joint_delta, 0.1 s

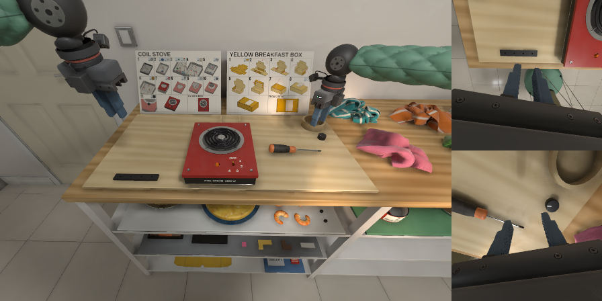R joints 114 58 -113 108 101 -84 11, 737 -339 114, 0 0 -100, 60 -80 -1, 49. L joints 131 67 -108 133 109 -89 53, 542 283 253, 13 -3 -99, -20 -98 0, 20. Torso joints 588. Base. Camera 144 2 475, 75 1 -66, 2 -100 0

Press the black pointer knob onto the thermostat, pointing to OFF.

R497516493463492494464503 L521518496508504475588500 B500500500
